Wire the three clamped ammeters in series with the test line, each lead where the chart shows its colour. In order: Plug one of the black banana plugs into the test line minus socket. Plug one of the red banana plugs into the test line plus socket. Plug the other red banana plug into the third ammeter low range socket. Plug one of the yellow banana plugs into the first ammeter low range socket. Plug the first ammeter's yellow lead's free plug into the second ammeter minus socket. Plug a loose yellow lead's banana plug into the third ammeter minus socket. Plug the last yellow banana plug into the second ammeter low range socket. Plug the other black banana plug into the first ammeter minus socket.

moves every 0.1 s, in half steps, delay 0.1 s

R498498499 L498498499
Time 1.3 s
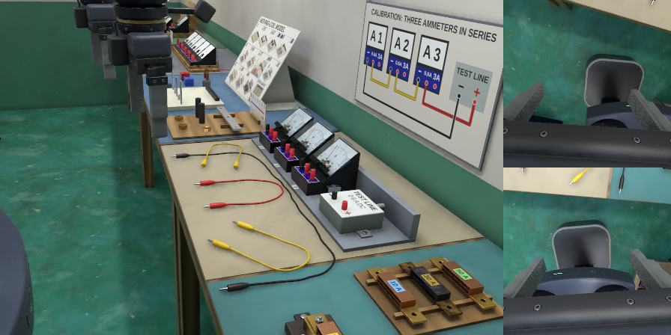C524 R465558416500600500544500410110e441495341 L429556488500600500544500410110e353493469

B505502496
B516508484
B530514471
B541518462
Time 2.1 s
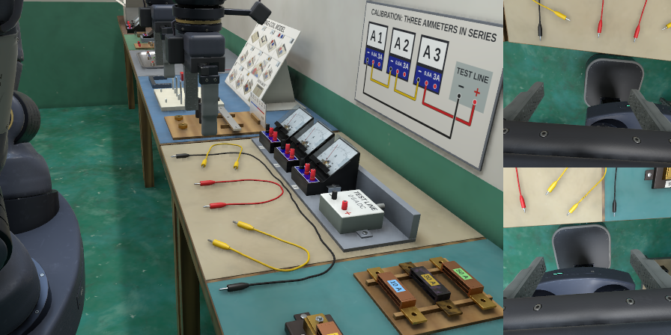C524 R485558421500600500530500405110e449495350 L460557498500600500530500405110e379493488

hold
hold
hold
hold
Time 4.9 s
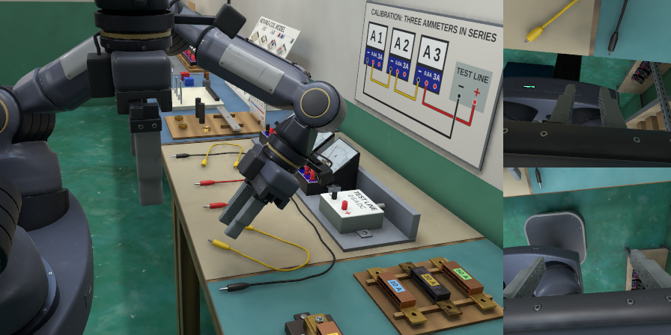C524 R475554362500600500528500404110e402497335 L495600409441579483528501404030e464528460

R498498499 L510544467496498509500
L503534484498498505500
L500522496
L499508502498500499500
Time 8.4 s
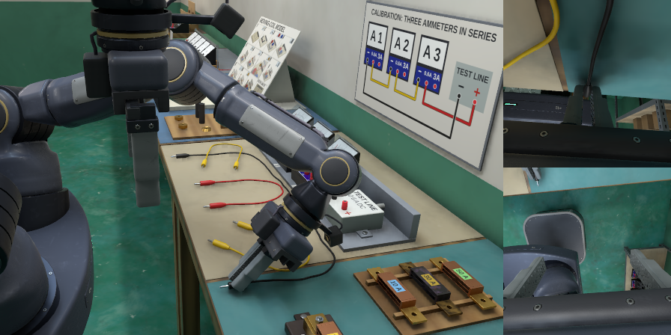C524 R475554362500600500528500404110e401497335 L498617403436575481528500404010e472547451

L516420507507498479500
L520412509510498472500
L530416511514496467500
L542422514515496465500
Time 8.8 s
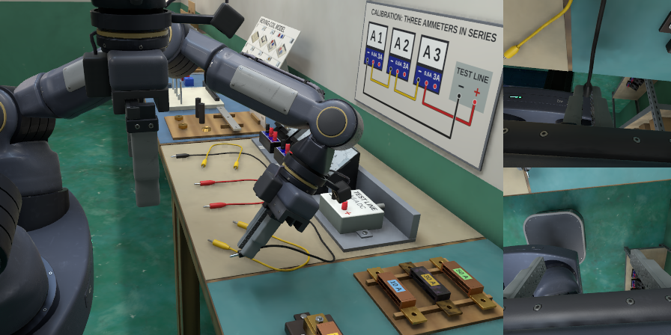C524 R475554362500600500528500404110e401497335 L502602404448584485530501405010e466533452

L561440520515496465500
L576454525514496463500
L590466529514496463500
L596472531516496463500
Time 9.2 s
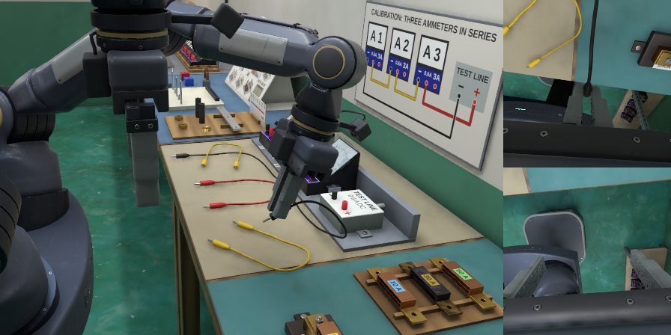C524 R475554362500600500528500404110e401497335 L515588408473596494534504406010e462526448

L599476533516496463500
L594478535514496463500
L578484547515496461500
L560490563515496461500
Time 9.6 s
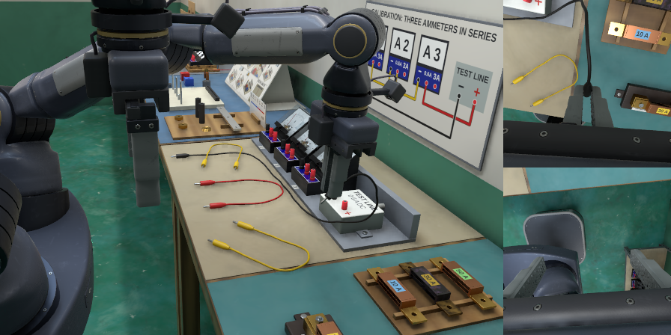C524 R475554362500600500528500404110e401497335 L536583415500600505538505408010e464534442

L534500576513496464500
L516508583514496467500e458424551
L505512594515496465500
L498516595513496464500
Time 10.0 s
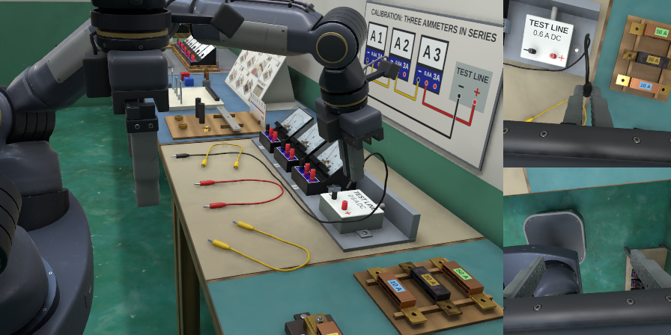C524 R474554362500600500528500404110e401497335 L546583431526595517542504409010e458520450

R497498501 L496522590513496464500
L493528576515496465500
L493534560515496465500
L494538548514496467500
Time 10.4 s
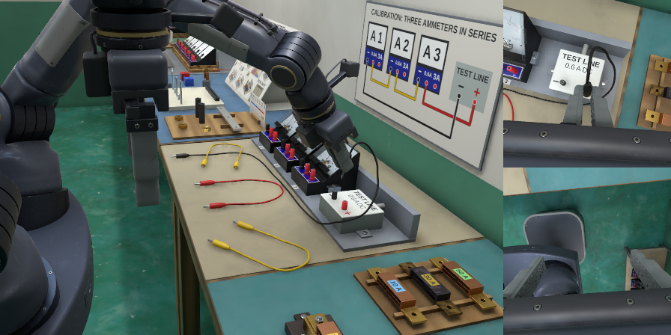C524 R474554362500600500528500404110e401497335 L545587450550582528546502411010e447509455

L495536537511498474500
L495534531506498481500
L497524523502498490500
L497514516502500496500
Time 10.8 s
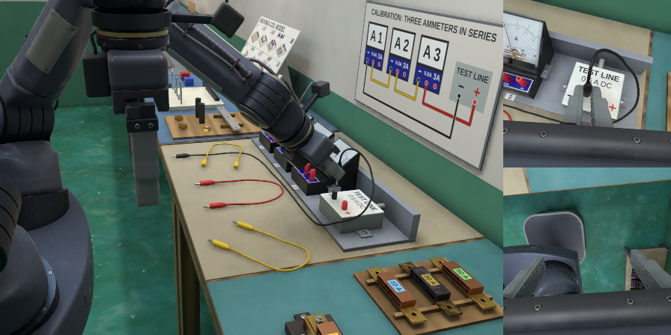C524 R475554362500600500528500404110e401497335 L545596459564568535548500412010e444509444

L498508510
hold
hold
hold
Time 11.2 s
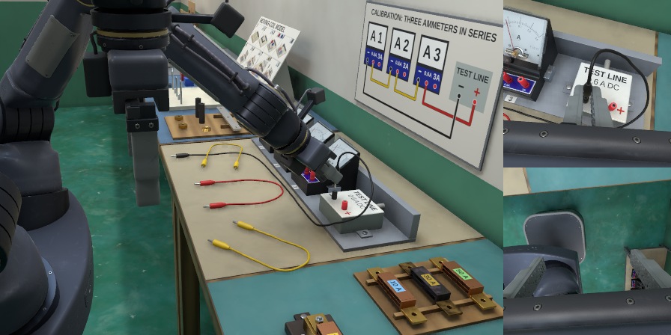C524 R475554362500600500528500404110e401497335 L545598461565567535548500412010e445510441

hold
L497500501501500498500
L499502502
L499504502
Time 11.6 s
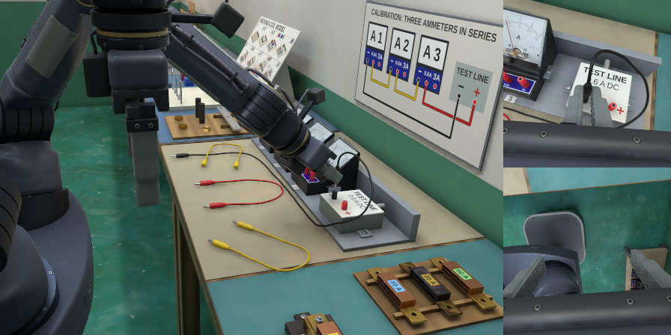C524 R475554362500600500528500404110e401497335 L545598461566567536548500412010e445510441

L499506502
L497510501
L497512501
L497516501
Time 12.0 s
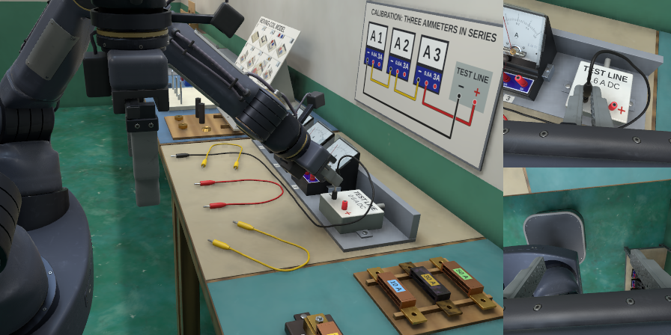C524 R475554362500600500528500404110e401497335 L545600461566566536548500412010e446511439

L497520501
L496524500498500504500
L496526500497500507500
L496530500
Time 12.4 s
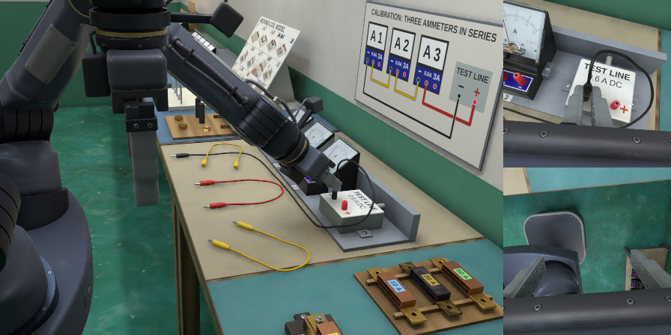C524 R474554362500600500528500404110e401496335 L545602461566566536548500412010e446513437

L496534500497500507500
L496528500497500507500
hold
hold
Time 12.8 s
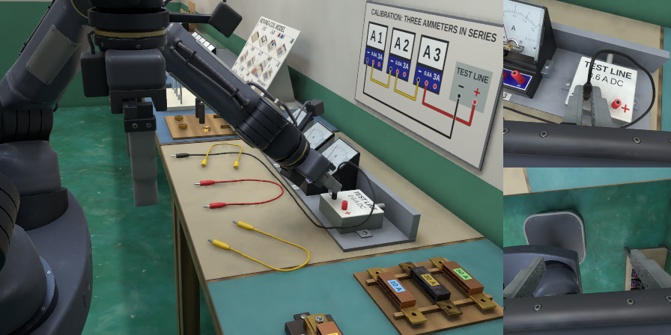C524 R474554362500600500528500404110e401496335 L545603461565566536548500412010e447514437

L496516500498500505500
L496508500499500502500
L497502501
L498496499500500500500
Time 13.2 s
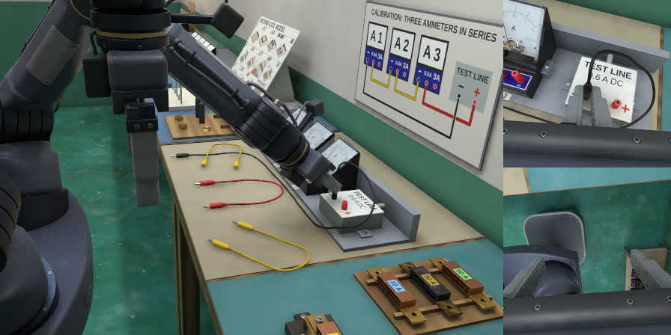C524 R474554362500600500528500404110e401497335 L545603461566566536548500412010e447514437

hold
hold
L498496499501500498510
hold
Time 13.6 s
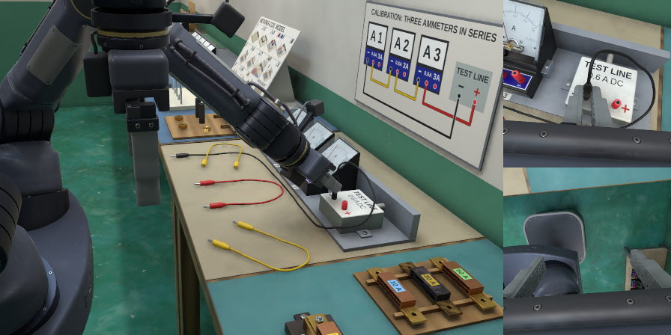C524 R475554362500600500528500404110e401497335 L545603461565566537548501412010e447513437

hold
L497496501
L495496502
L492492499
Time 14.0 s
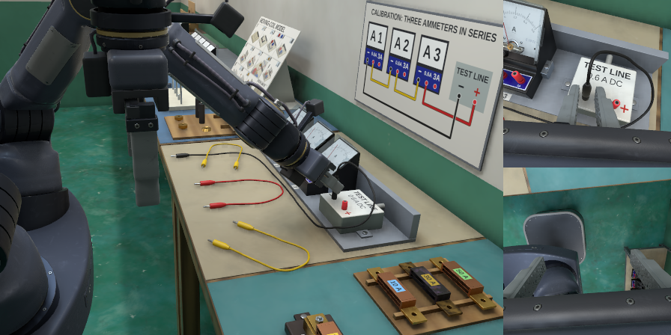C524 R475554362500600500528500404110e401497335 L545603461566566537548501412020e447513436

L485486494
L473474488
L462462483498500504500
L455450478496502509500
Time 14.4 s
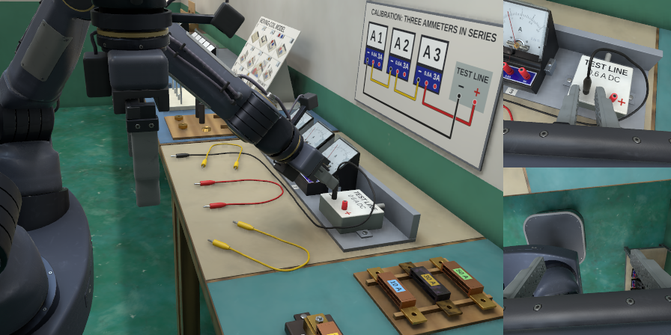C524 R475554362500600500528500404110e401497335 L541599458566566537548501412020e443511436

L453442477493502516500
L453436482488502527500
L452436490485504539500
L445446502482506547500
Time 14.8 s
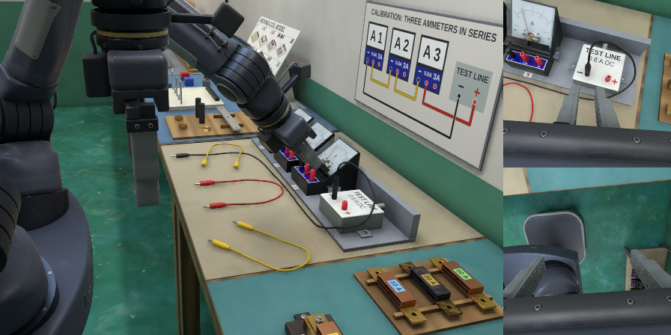C524 R475554362500600500528500404110e401497335 L531586454555578531546502411020e435500450

L433462512478506549510
L419480521478506551500
L410496531479506552500
L406504535479506552500
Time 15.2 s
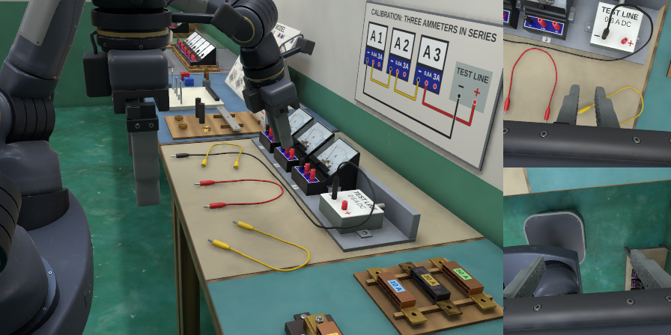C524 R475554362500600500528500404110e401497335 L515579457523596516541505409020e431497468

L410510535478506551500
L418522532478506551500
L426538529479506552500
L440554522480506550500
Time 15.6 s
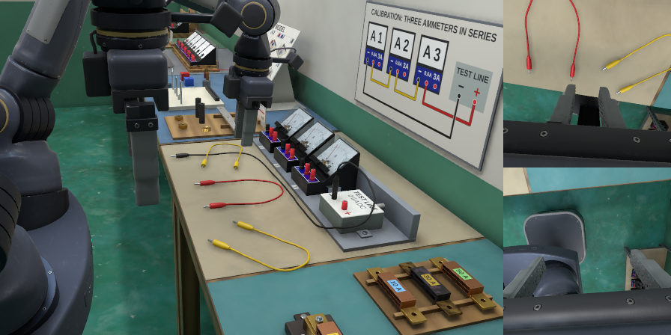C524 R474554362500600500528500404110e401497335 L497583464486599500534504406030e432499478

L453566519480506550500
L460574517480506550500
L468572514483504545500
L474568510486504537500
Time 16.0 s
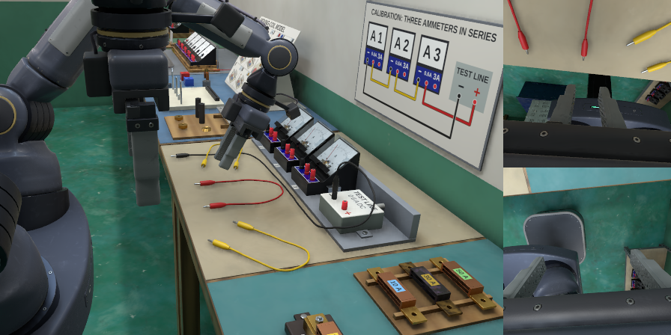C524 R475554362500600500528500404110e401497335 L488598468451586487529502404030e445509482

L484554506490504528500
L492538503493502516500
L496524500498500505500
hold
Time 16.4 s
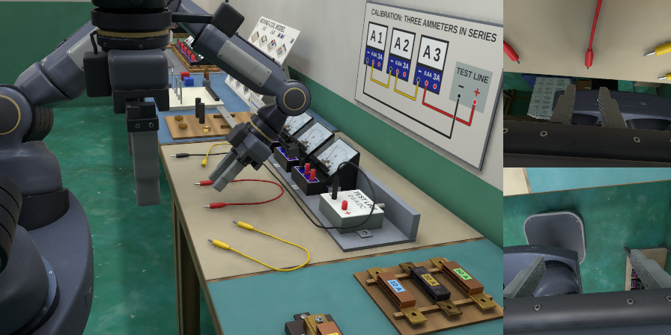C524 R475554362500600500528500404110e401497335 L485608469436574482527500404030e457521485

L498502499
L500500500500500500500
hold
L499500502500500500491
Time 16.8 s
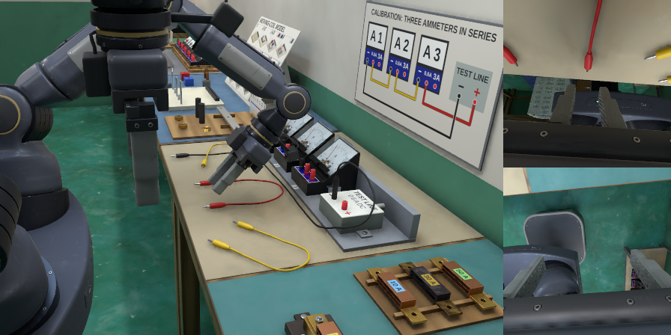C524 R474554362500600500528500404110e401497335 L485609469435574482527500404030e457522484

L499508502
L499518502
L500526500
L500530500
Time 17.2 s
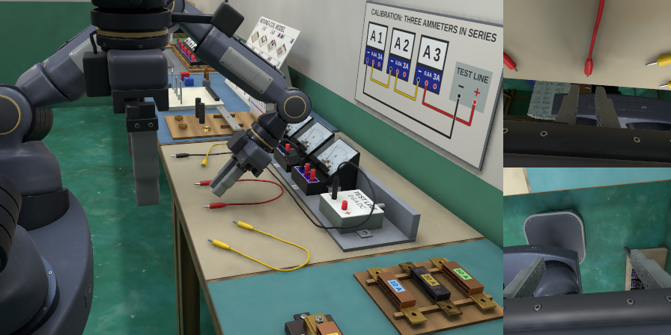C524 R474554362500600500528500404110e401497335 L485612469435574482527500404021e458524485

L497530501
L497526501
L498518499
L500512500
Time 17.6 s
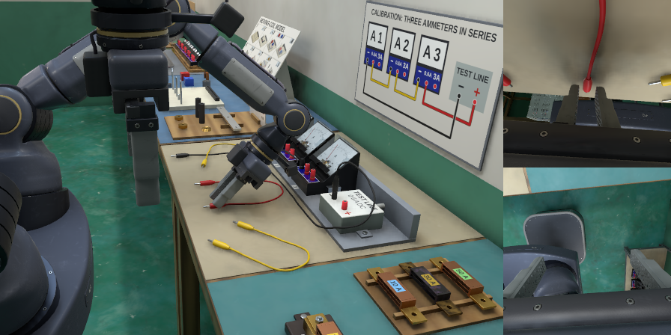C524 R474554362500600500528500404110e401497335 L485618469435574482527500404021e461527485

hold
hold
L497498501500498500479
hold
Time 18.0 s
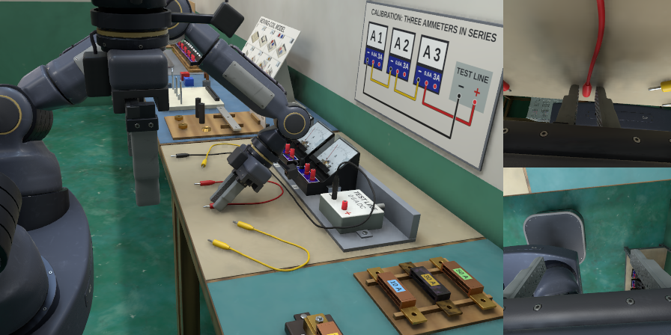C524 R474554362500600500528500404110e401497335 L485620469435574482527500404021e461528485

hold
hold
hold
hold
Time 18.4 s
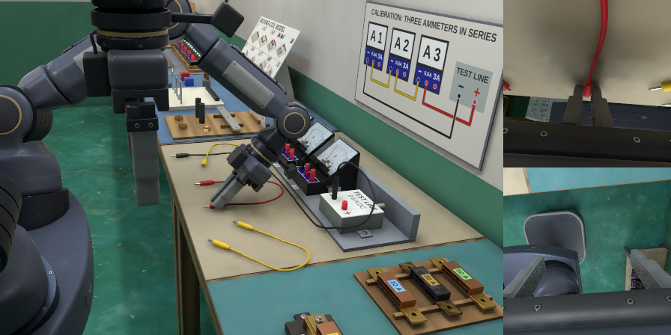C524 R474554362500600500528500404110e401497335 L485619469435574482527500404010e461528485

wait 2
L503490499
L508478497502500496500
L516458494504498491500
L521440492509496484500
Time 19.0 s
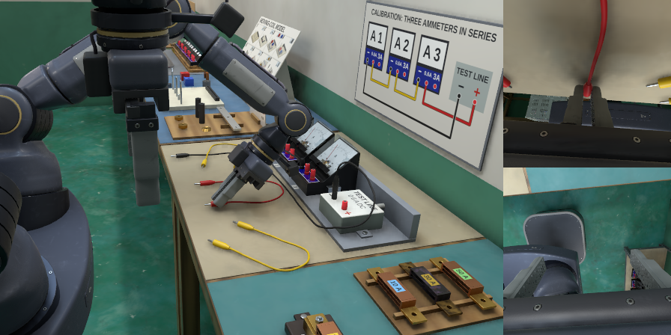C524 R475554362500600500528500404110e401497335 L486617469436575482527500404010e461527484

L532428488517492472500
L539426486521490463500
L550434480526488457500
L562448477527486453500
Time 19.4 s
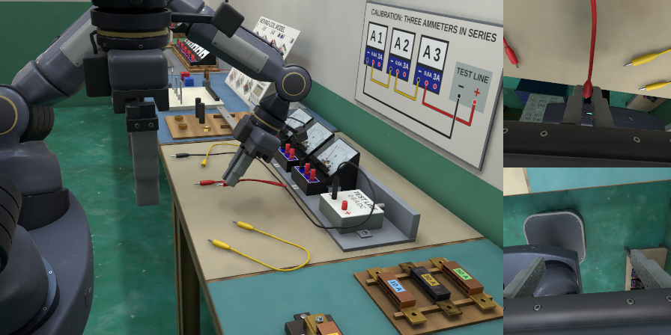C524 R474554362500600500528500404110e401497335 L493603466453587488533505406011e452515481

L570466474527486453500
L578476471528486451500
L582482466528486451500
L583484464528486451500
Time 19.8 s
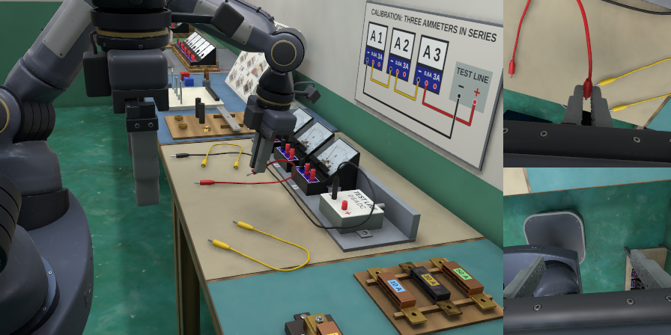C524 R474554362500600500528500404110e401497335 L508595461486599505546510412010e445507471

L580488467528488451500
L580492467528488451500
L579498469528486451500
L575502474528486451500
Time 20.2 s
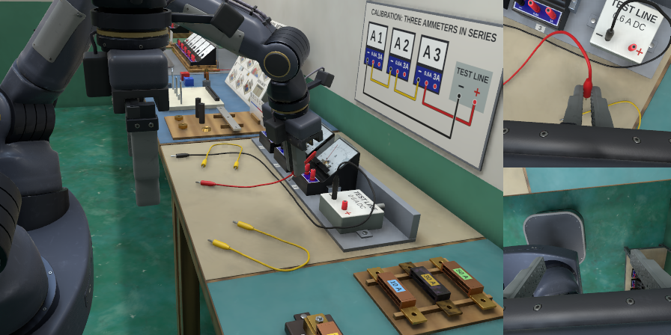C524 R474554362500600500528500404110e401497335 L527592453520595526558509419010e445506456

L564510482527488453500
L556516492526490457500
L543520501519492467500
L532520507511494479500
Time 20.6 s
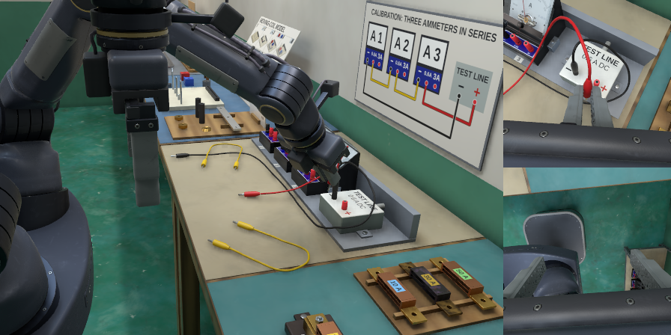C524 R475554362500600500528500404110e401497335 L542594449547575546568503427010e446513436

L522518510507496488500
L514512508
hold
hold
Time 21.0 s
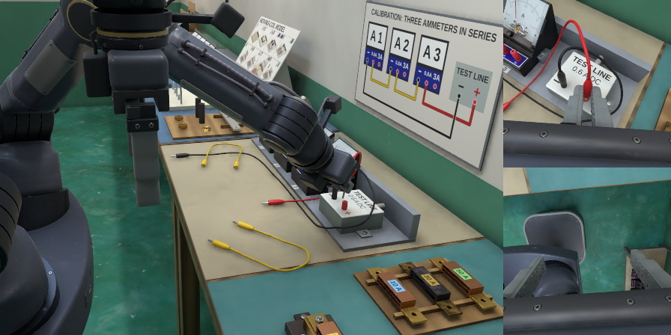C524 R475554362500600500528500404110e401497335 L548598450553567552570500429010e449520429

hold
hold
hold
L499500502511500490500
L501500503520500478500
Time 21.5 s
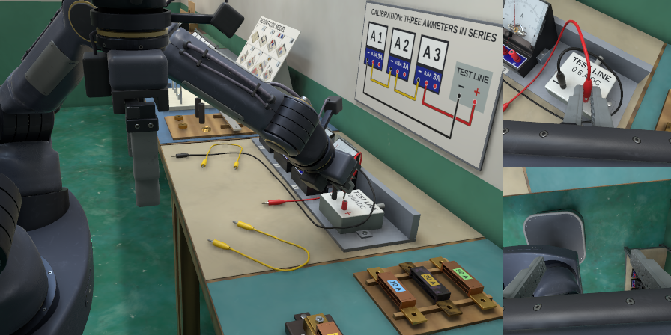C524 R475554362500600500528500404110e401497335 L548598450553567552570500429010e449520429

L499498502523500477500e483534438
L497496503519500482500
L497496503508500491500
L497498501503500497500
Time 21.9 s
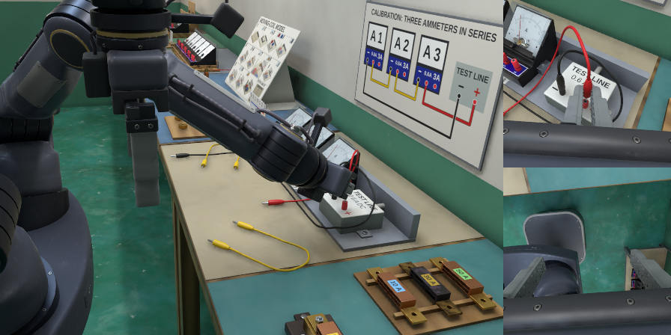C524 R475554362500600500528500404110e401497335 L548598450561551561570501429010e446526417

L499498502
hold
hold
hold
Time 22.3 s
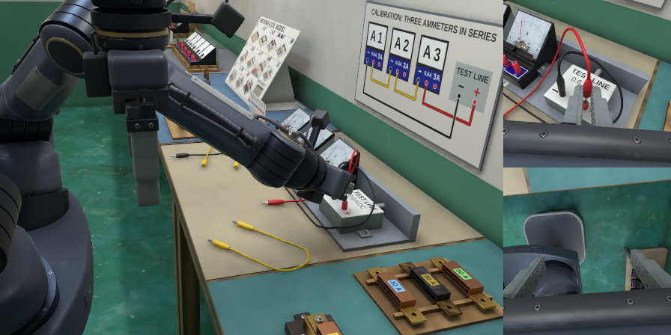C524 R475554362500600500528500404110e401497335 L548598450562549562570501429010e446527416

L497500501499500497500
L495504502
L495506502
L497506501
L499510502
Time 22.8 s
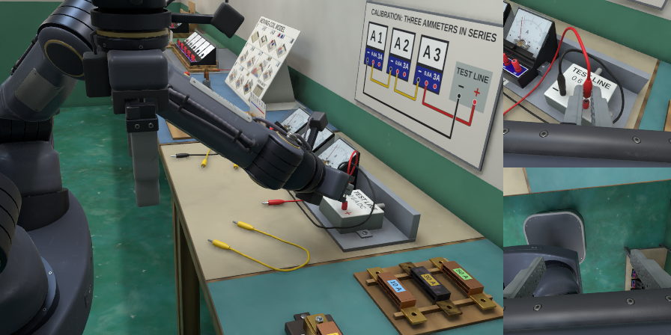C524 R475554362500600500528500404110e401497335 L548599450562548561570500429010e445528415

L499514502
L497516501
L497520501499500502500
L497524501497500503500
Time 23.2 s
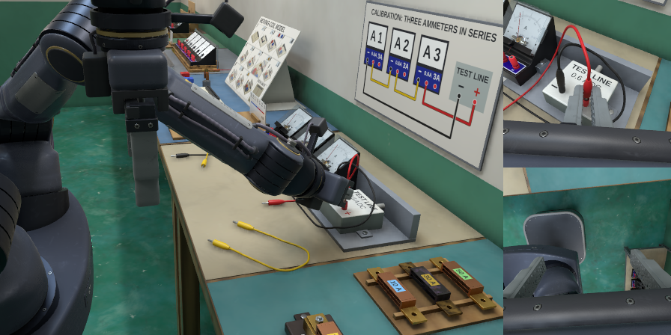C524 R474554362500600500528500404110e401497335 L548601450563548561570500429010e446529414

L497526501494500504500
L497528501493500506500
L497528501495500507500
L497528501495500507500
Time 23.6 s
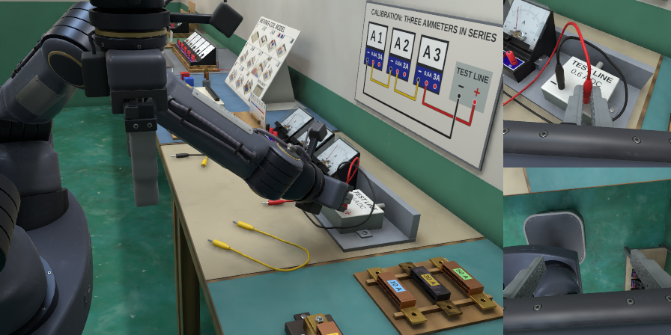C524 R474554362500600500528500404110e401497335 L548603450562549561570499429010e447531414

hold
hold
L497518501496500505500
L497508501498500504500
L497502501499500502500
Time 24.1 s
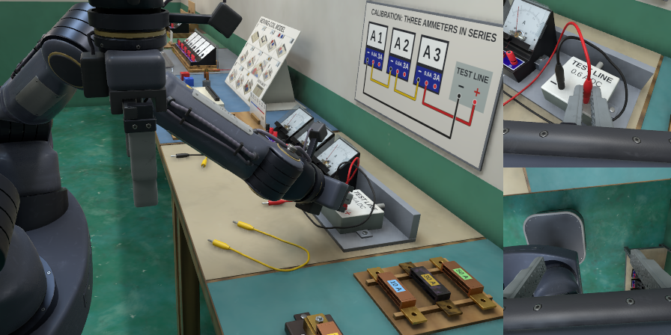C524 R474554362500600500528500404110e401497335 L548603450562548561570500429010e447531414

L497498501500500500500
L497496501
hold
hold
L497496501500500500510
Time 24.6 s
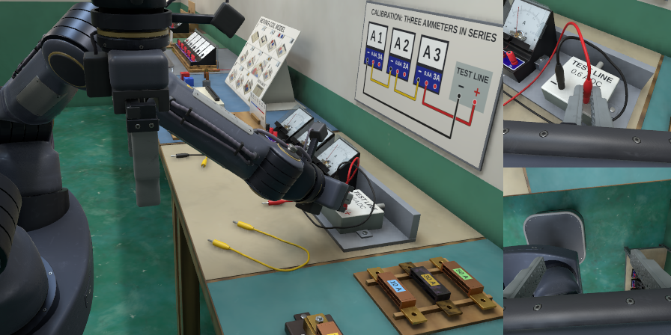C524 R475554362500600500528500404110e401497335 L548603450562549561570500429010e446531414

hold
hold
hold
hold
hold
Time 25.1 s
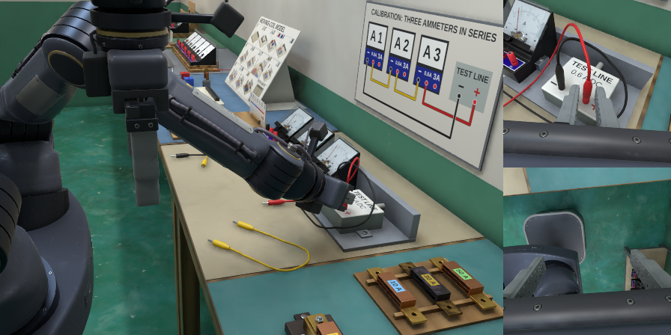C524 R474554362500600500528500404110e401497335 L548603450562549561570500429020e446530414

L494496499
L490492493
L481484483
L468478473
L459466464498502504500
